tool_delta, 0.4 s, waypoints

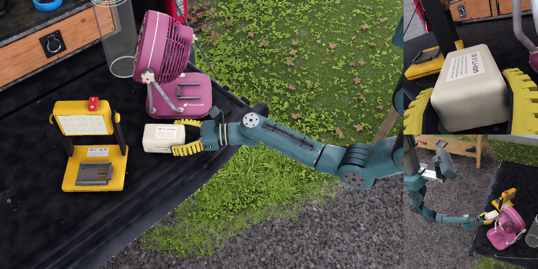R -95 887 690, -99 14 4, 4 -1 100, 72. Base. Camera 929, -1 78 62, 100 1 0

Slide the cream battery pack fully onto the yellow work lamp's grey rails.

R522500494500502500490 B500500500
